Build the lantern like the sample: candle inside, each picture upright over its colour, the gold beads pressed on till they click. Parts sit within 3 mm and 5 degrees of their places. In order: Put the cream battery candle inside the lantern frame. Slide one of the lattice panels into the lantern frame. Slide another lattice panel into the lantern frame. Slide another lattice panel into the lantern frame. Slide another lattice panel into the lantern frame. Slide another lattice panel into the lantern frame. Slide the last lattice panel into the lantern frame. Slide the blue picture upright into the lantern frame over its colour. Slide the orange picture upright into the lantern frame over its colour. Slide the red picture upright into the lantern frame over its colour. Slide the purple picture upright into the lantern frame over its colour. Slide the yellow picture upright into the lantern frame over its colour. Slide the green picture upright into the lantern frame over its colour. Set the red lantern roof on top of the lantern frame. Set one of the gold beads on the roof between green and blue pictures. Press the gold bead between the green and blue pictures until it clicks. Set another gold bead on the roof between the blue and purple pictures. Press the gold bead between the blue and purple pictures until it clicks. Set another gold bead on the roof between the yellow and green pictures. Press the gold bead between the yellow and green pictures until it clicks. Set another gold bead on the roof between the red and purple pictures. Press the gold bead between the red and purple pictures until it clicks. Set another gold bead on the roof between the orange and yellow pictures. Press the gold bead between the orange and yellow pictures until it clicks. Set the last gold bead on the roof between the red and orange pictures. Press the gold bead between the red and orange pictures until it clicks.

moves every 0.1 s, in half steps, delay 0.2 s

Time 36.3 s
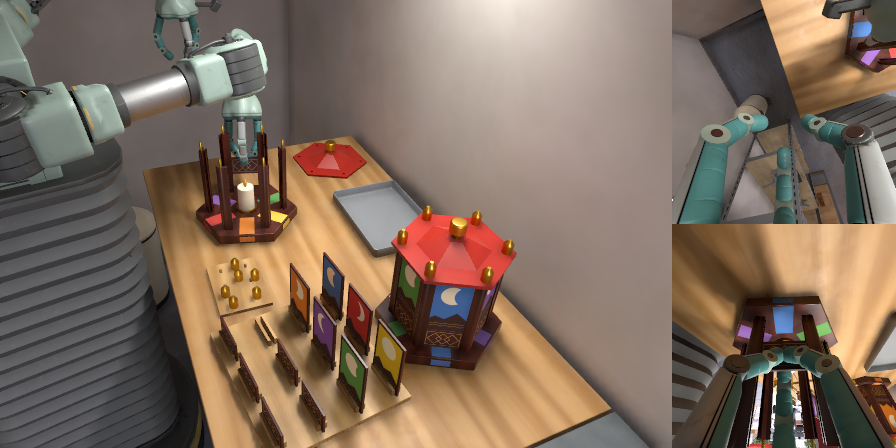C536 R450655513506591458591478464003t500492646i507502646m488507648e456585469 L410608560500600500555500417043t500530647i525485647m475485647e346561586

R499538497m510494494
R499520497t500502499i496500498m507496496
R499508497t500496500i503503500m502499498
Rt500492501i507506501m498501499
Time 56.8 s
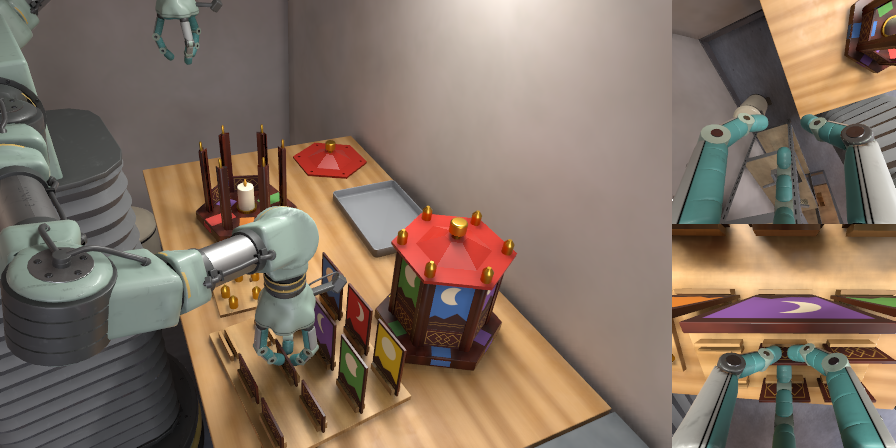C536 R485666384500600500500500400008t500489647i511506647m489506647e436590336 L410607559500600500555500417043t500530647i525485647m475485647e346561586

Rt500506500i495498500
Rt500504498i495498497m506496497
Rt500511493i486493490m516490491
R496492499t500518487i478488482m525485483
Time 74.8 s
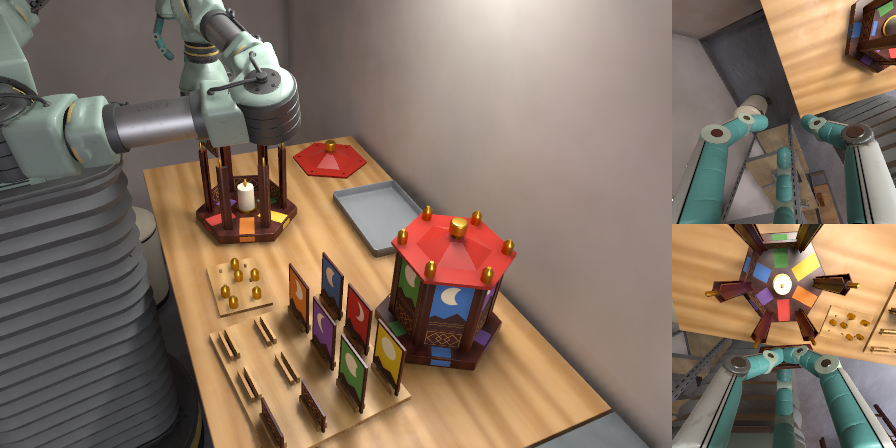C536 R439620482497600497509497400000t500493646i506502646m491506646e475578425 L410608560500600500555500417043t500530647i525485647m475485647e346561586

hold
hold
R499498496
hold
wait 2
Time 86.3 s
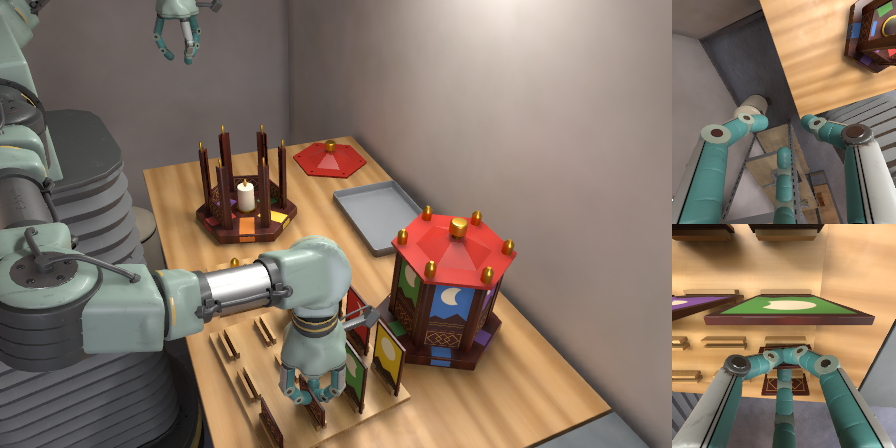C536 R496657367500600500498500400000t500493646i506502646m491506647e433589334 L410607559500600500555500417043t500530647i525485647m475485647e346561586

R472386624499528502500t500517489i479489484m524485483
R469398638501532503500t500519488i476488481m526484480
R465418649501534503500t500520487i475487480m527484479e573488563
R462436657501536503500e582482572 Le504498499
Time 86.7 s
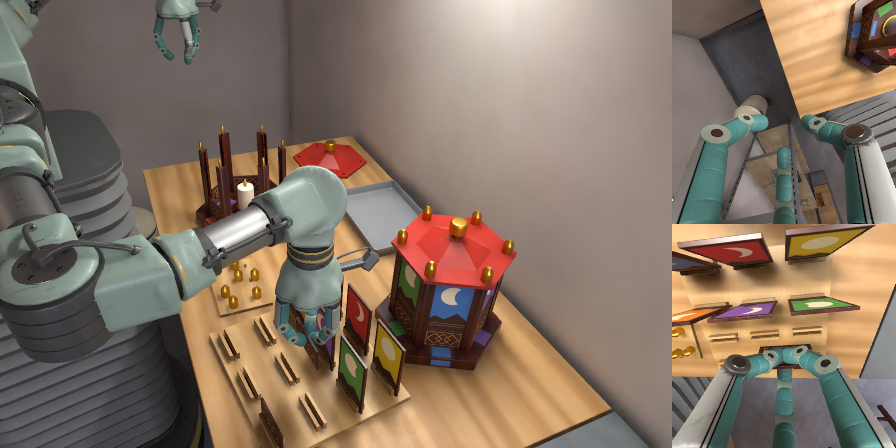C536 R492639385499600500484500401000t500493646i506502646m491506647e440588338 L410608559500600500555500417043t500530647i525485647m475485647e346561586

R462448663499536502500t500515491i481491487m520487486e586478585
R461454665499538502500t500514492i482491488
R461456665499538502500
R461456667499538502500
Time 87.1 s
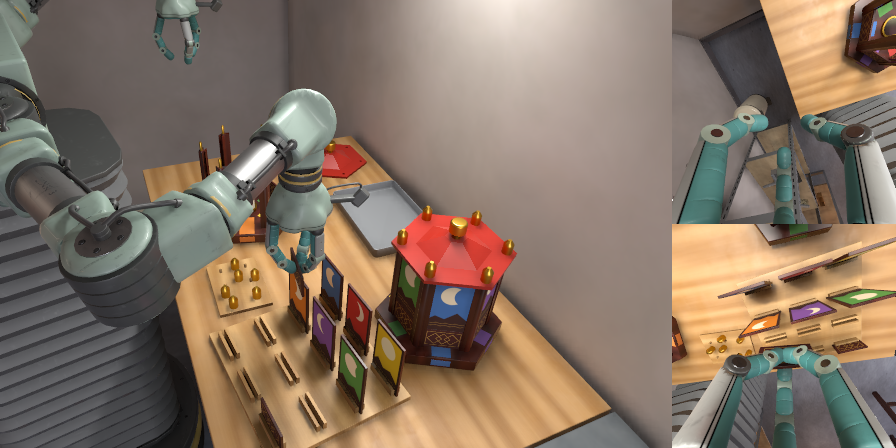C536 R487629411498600500464500407000t500493646i506502646m491506647e453585351 L410608559500600500555500417043t500530647i525485647m475485647e346561586

R461456667501538503500
R461456667501538503500
R461456665501538503500
R461458665499538502500
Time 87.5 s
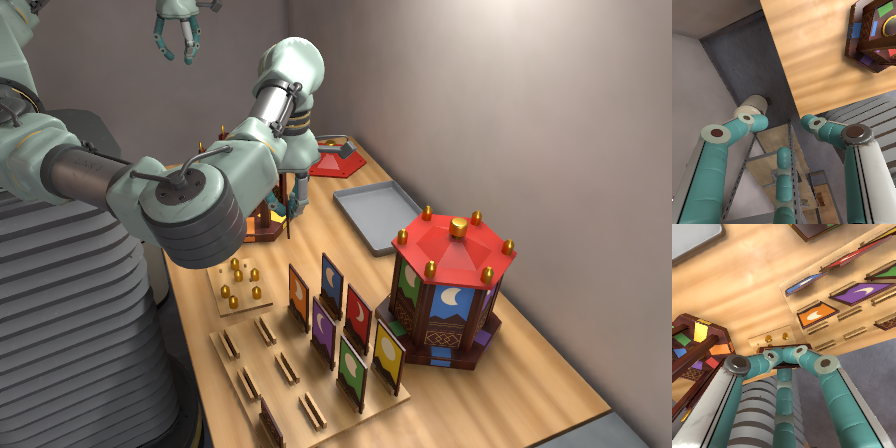C536 R482624435497600500448499415000t500493646i506502646m491506647e467582372 L410608559500600500555500417043t500530647i525485647m475485647e346561586

R461458665499538502500
R462462663500538500500
R463468655500536500500
R467484631500532500500
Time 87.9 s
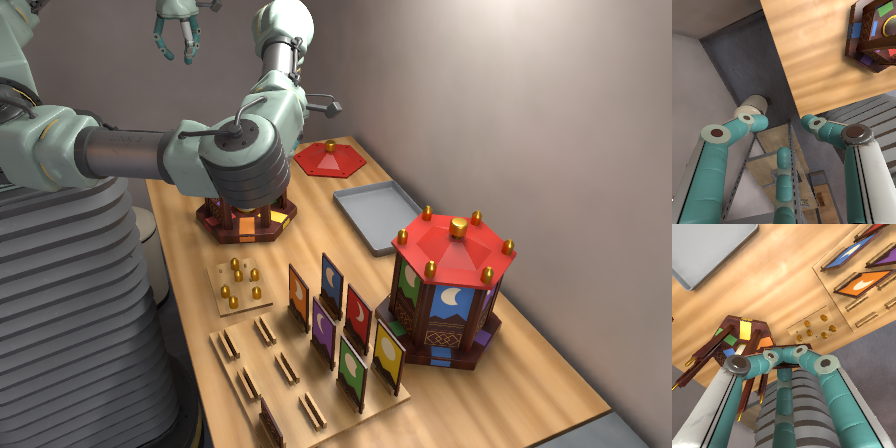C536 R475616465496600500429498430000t500493646i506502646m491506647e475579398 L410608559500600500555500417043t500530647i525485647m475485647e346560586

R475502599502524501500
R484518562502516501500
R492528529
R497526509
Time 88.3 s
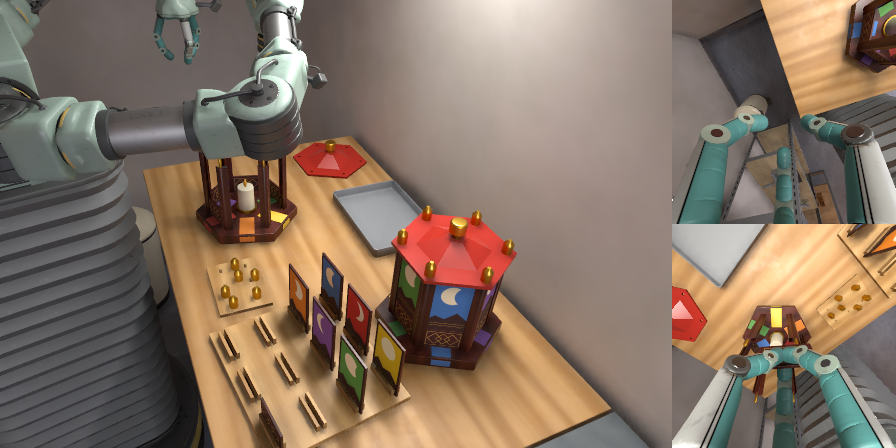C536 R471616484496600501419497441000t500493646i506502646m491506647e476578416 L410608560500600500555500417043t500530647i525485647m475485647e346560586

R498520499
hold
R499504497
hold
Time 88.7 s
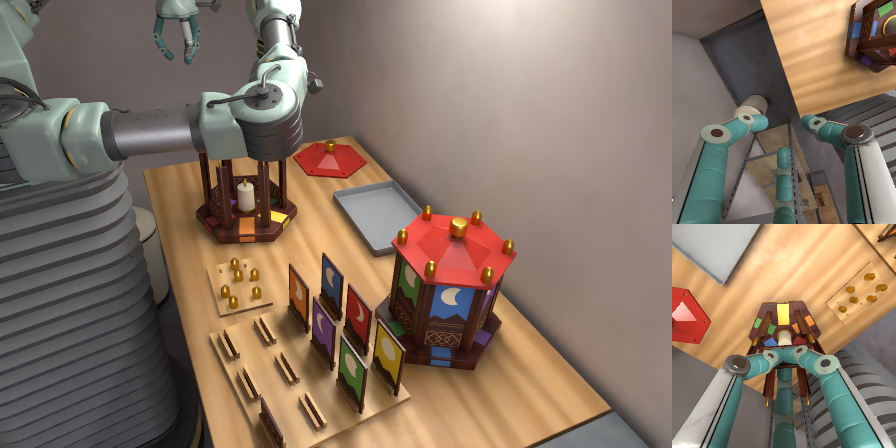C536 R471619485496600501418497443000t500493646i506502646m491506647e476581417 L410607559500600500555500417043t500530647i525485647m475485647e346560586

hold
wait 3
R497498497
R498498495
hold
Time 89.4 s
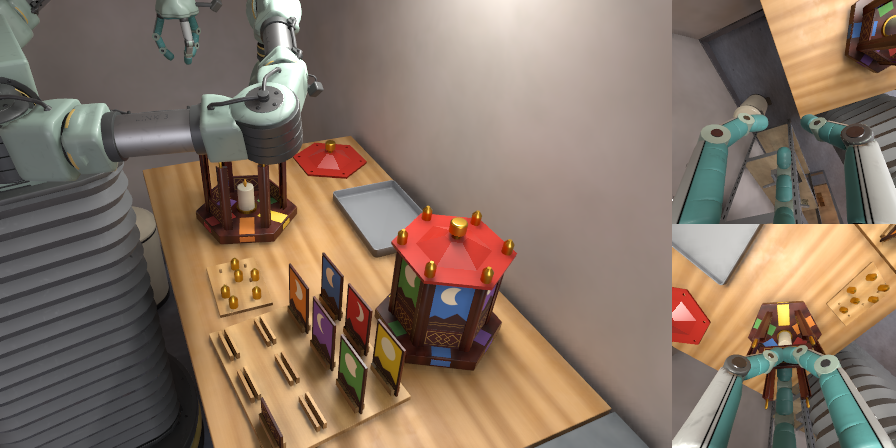C536 R471620485496600501418498442000t500493646i506502646m491506647e476582417 L410608559500600500555500417043t500530647i525485647m475485647e346561586

hold
R499498497
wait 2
R500500500500502500500
R501502503498504499500
R502508505
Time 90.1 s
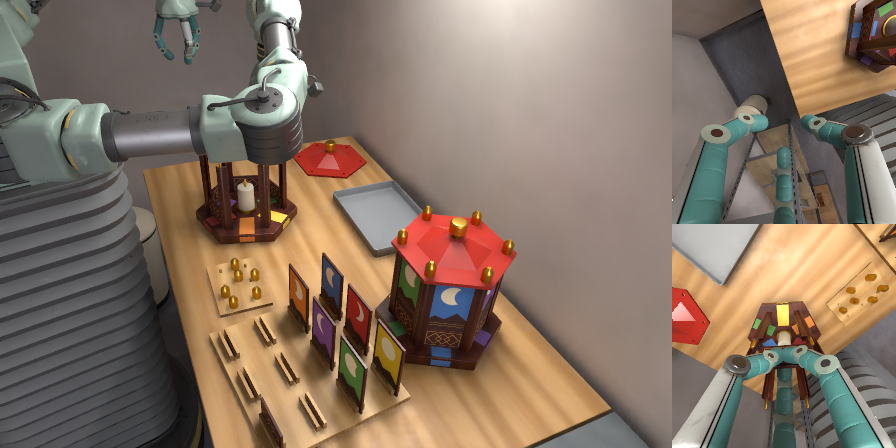C536 R471620485496600501418497443000t500493646i506502646m491506647e476582417 L410608559500600500555500417043t500530647i525485647m475485647e346560586

R501512504497504501500
R499518502e501524509
R500522500500502500500e501526509
R498524499
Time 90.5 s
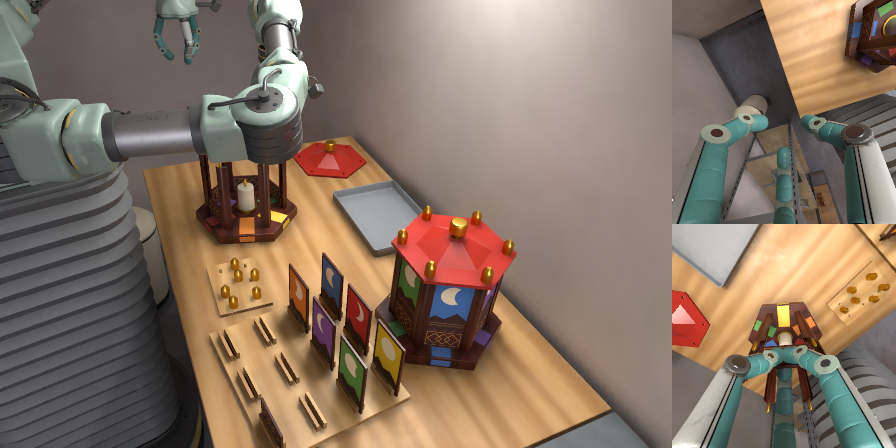C536 R471622486496600500417497444000t500493646i506502646m491506647e476583418 L410608559500600500555500417043t500530647i525485647m475485647e346560586

R499524497
hold
R499506497
hold
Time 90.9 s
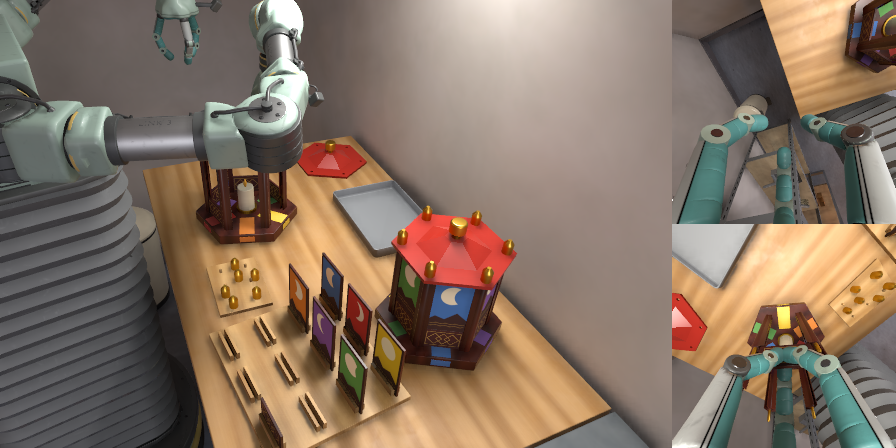C536 R471626486496600500417497445000t500493646i506502646m491506647e476587418 L410608559500600500555500417043t500530647i525485647m475485647e346560586

hold
hold
R496510499t500512493i485493490m517489489
R496524499t500510494i487494492m515491491
R497538497502500505500t500509495i488495493m513491492
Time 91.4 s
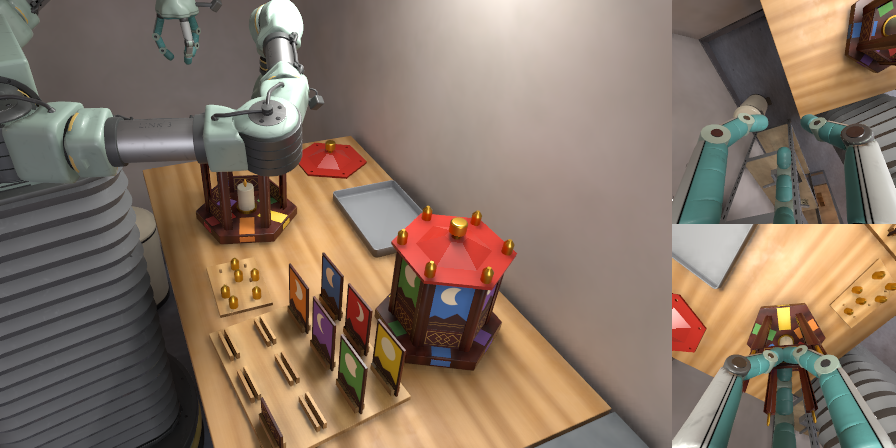C536 R471627486496600500417497445000t500493646i506502646m491506647e476587418 L410608559500600500555500417043t500530647i525485647m475485647e346560586

R499546496505500510500t500508496i489496494m512492493
R502554494510500521500i490497494m511493493
R504560495512500530500
R506564496516500538500t500507496i491497495m510494494
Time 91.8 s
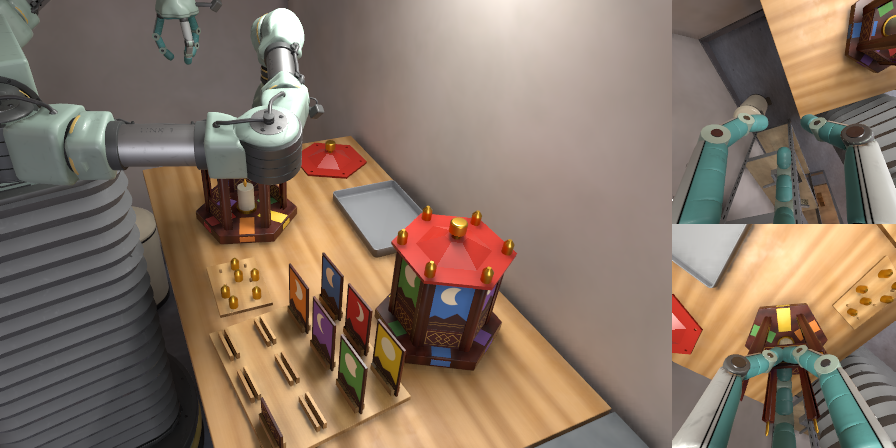C536 R471634486491600502417494445001t500492647i506501646m491506647e476593416 L410608559500600500555500417043t500530647i525485647m475485647e346560586

R506568496519500541500
R506564496518500538500i491498496
R504560495516500533500m511493494
R501562496511500523500t500507497i491498496m510493494
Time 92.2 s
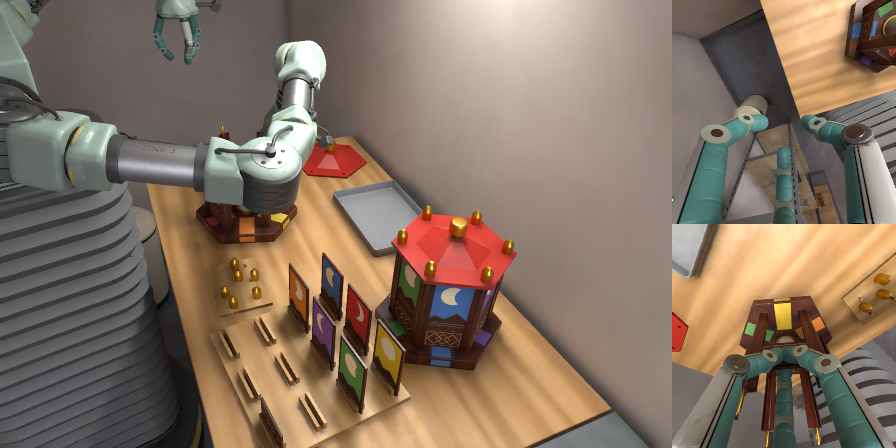C536 R472643486472596510419483444002t500492646i507501646m490506647e475605412 L410608559500600500555500417043t500530647i525485647m475485647e346560586

R499570497i492498496m511493494
R498572499
R498566499i492499496
R498552499i491499496m512492493
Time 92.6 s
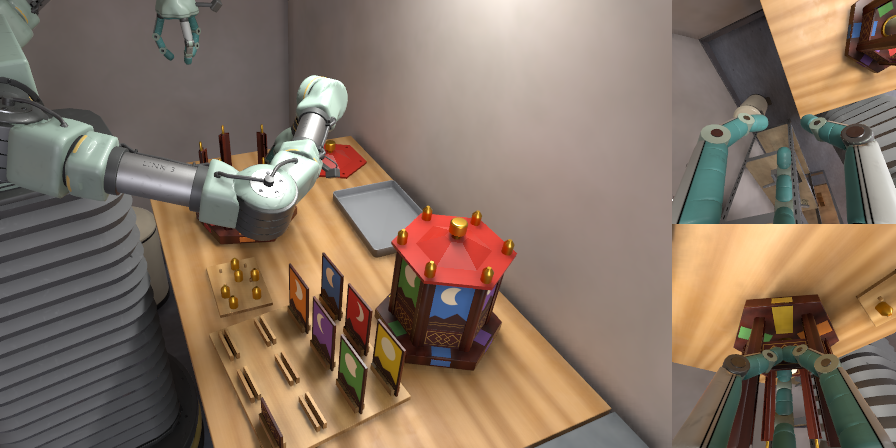C536 R472656485460590516422476442003t500492647i507501646m489507648e473613410 L410608559500600500555500417043t500530647i525485647m475485647e346560586

R496538499t500505497i494499497m509494495
Rt500501499i498499499m503498498
R496510499t500499500i501500500m499500500
Rt500498500i502501500m498501500
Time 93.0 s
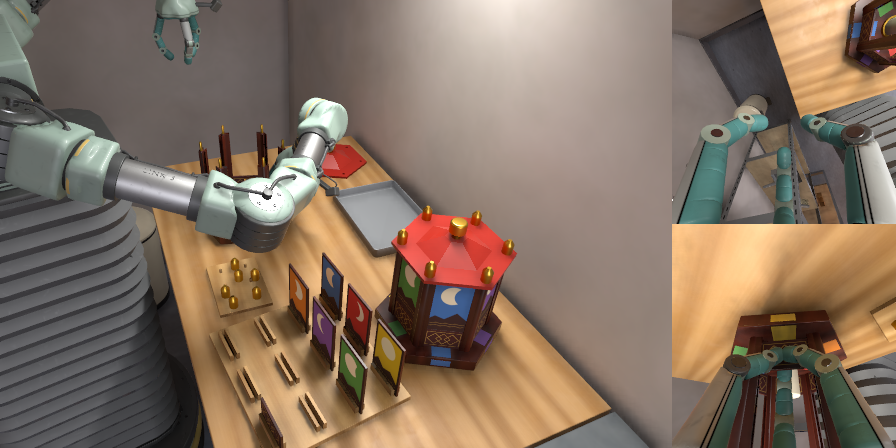C536 R472663485460591516422476442003t500492646i508501646m489507648e472617410 L410608559500600500555500417043t500530647i525485647m475485647e346560586

Rt500497500i503502500m497502500
Rt500496500i504502500m496502500
Rt500494500i505504500m496502499
Ri504505501m499501499
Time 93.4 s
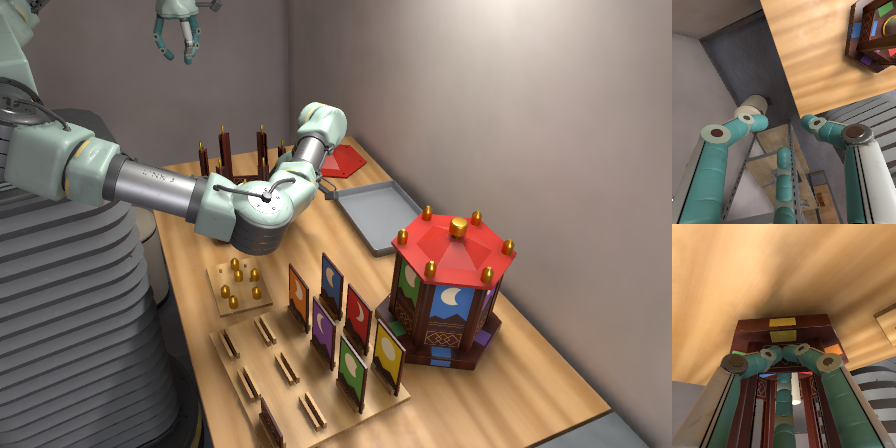C536 R472664485460590516422476442010t500488647i510503646m486508648e472618410 L410608559500600500555500417043t500530647i525485647m475485647e346560586

Rm500500499
Rm501499499
hold
hold
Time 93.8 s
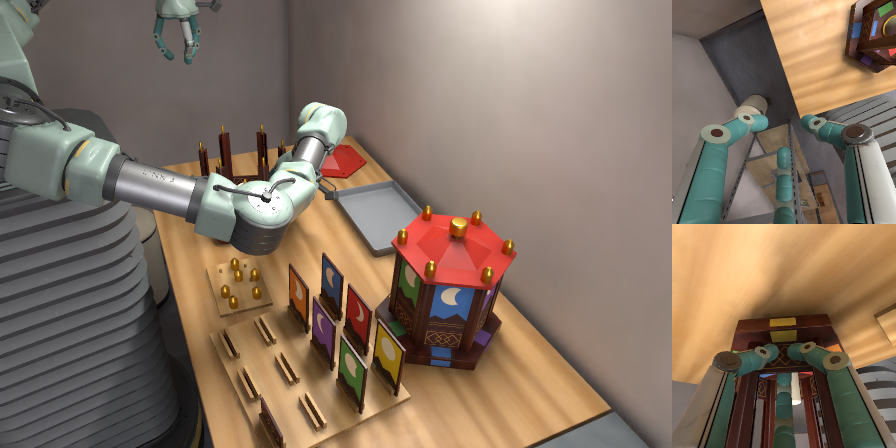C536 R472664485460590516422476442017t500484647i514507647m485509647e472618410 L410608559500600500555500417043t500530647i525485647m475485647e346560586

R498484499i500501500
R498468499e503492510
R498440499
R498418499
R496410499498500495500
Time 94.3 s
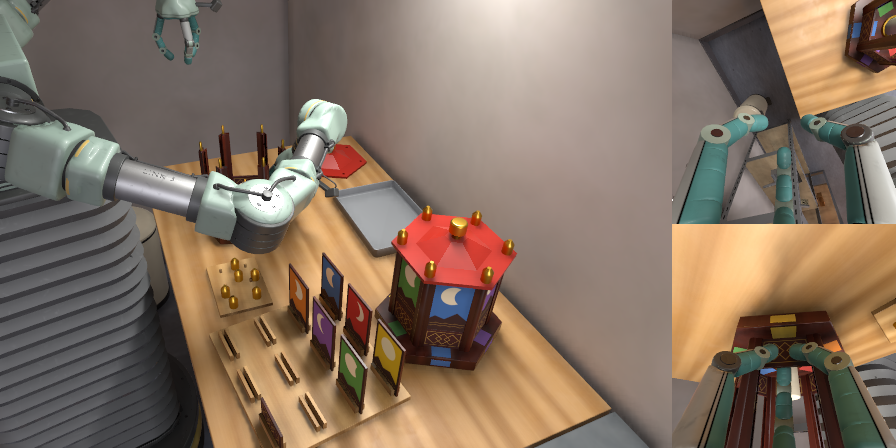C536 R472660485460590516422476442017t500484647i514508647m485509647e472616410 L410608559500600500555500417043t500530647i525485647m475485647e346560586

R496410499495500490500
R494414498489500477500
R494414500485500465500
R494412500481500453500
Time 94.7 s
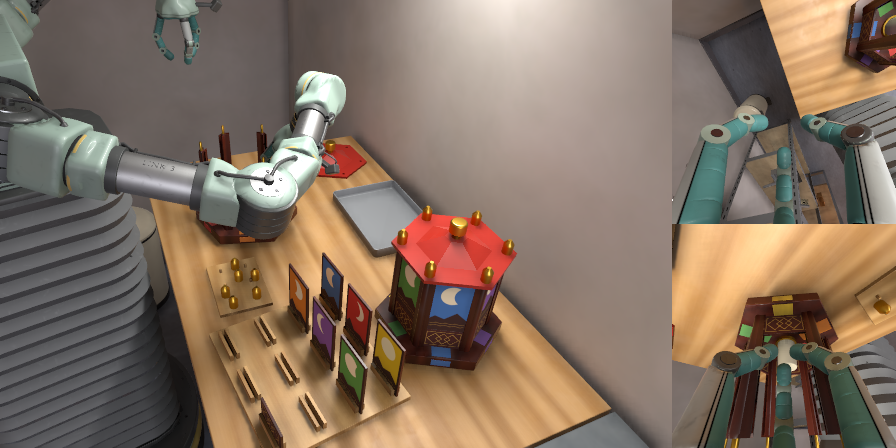C536 R472644485467594513420480443017t500484647i514508647m485509647e475607411 L410608559500600500555500417043t500530647i525485647m475485647e346560586

R493410502481500448500
R494414500483500453500
R495420496487500465500
R497430480492496480500
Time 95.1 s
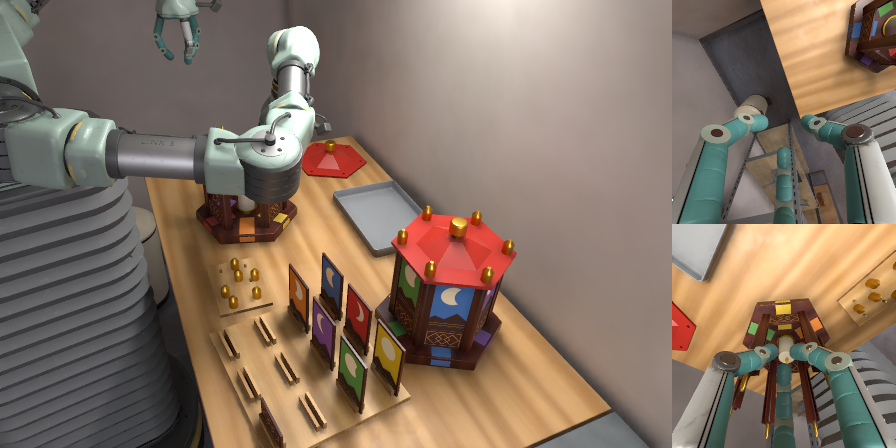C536 R472631485494600503417496444017t500484647i514508647m485509647e476592415 L410608559500600500555500417043t500530647i525485647m475485647e346560586

R501438456495492490500
R505458415499482497500
R508478379500474500500
R510500350500468500500e487508359
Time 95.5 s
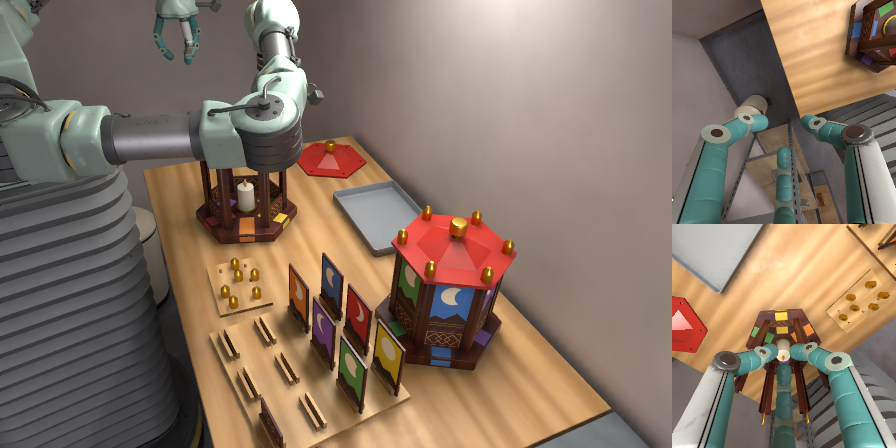C536 R473622477500600500420500440017t500484647i514508647m485508647e476582412 L410608560500600500555500417043t500530647i525485647m475485647e346560586

R510516338500466500500
R510526333500464500500
R510532333499464502500
R511534336500464500500
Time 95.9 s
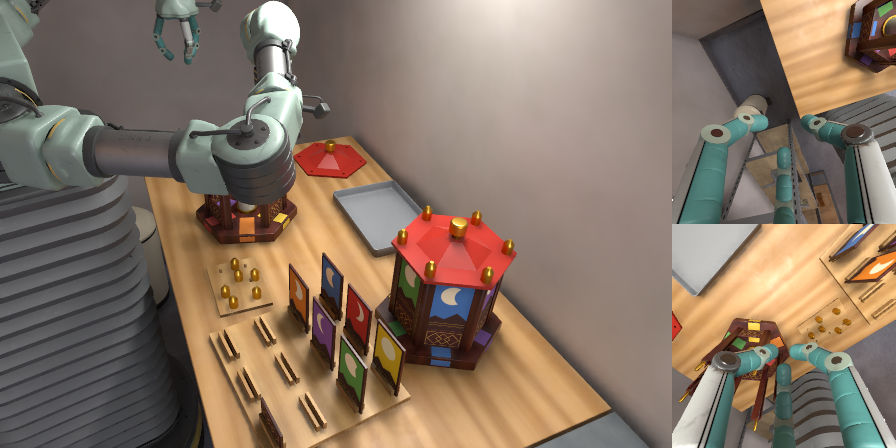C536 R475624452501600501433501426017t500484647i514508647m485508647e473584387 L410607559500600500555500417043t500530647i525485647m475485647e346560586

R509536335500464500500
R509536335498464499500
R509536335497464501500
R508536337498464499500
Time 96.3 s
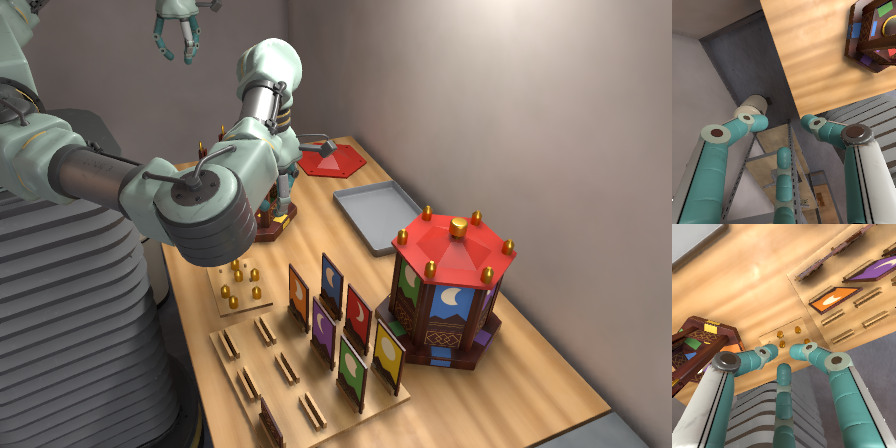C536 R477630428500600501448501415017t500484647i514508647m485508647e461586360 L410607559500600500555500417043t500530647i525485647m475485647e346560586

R510536338500464500500
R509536335500464500500
R509534335498464499500
R509534335498462499500
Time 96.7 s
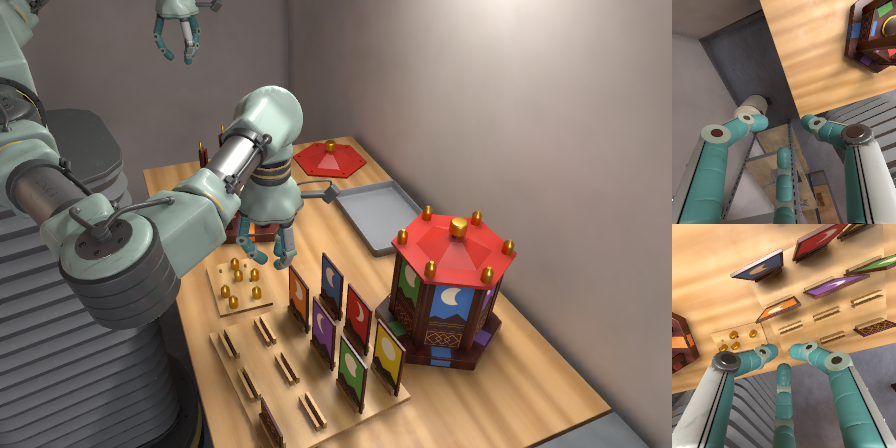C536 R479637398500600501468501405017t500484647i514508647m485508647e443588341 L410607559500600500555500417043t500530647i525485647m475485647e346561586

R510534338498462499500
R509534341500464500500e413496451
R508536350498466499500e428500463
R506540377499472497500e447500476
